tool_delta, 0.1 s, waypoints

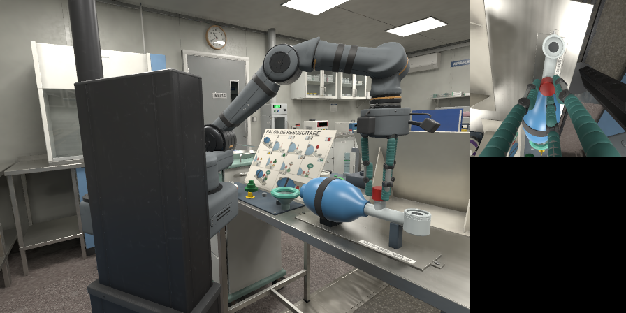R 348 185 589, 0 100 0, -10 0 -100, 33. Base. Camera 1199, -1 15 99, 100 4 0

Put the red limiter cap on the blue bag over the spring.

R500500501500500542491 B500501500
